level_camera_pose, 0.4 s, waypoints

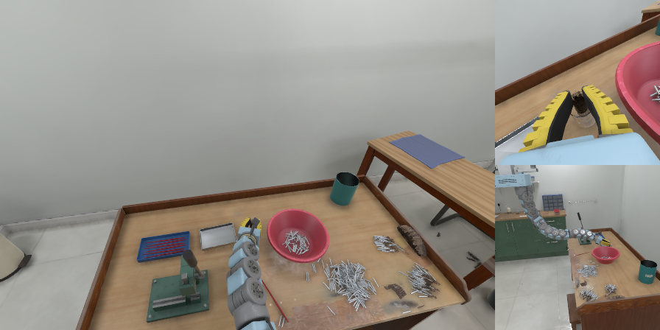R 22 762 572, 15 38 91, 99 0 -16, 18. Base. Camera 1630, 0 62 78, 100 0 0
R506690393515538591599500484018 B500500500

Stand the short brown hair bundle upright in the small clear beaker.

R506691393515538591599500484033
